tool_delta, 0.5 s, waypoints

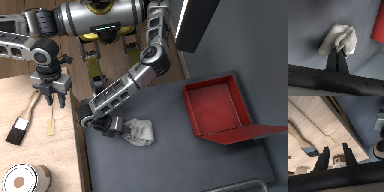R -289 743 223, -11 88 -46, 98 0 -22, 34. L -52 887 154, 60 80 -9, 79 -60 -12, 4. Base. Camera 943, 2 95 32, 100 -2 0

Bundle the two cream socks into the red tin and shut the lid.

R500500500500500500500 L500471481499500500552 B500500500
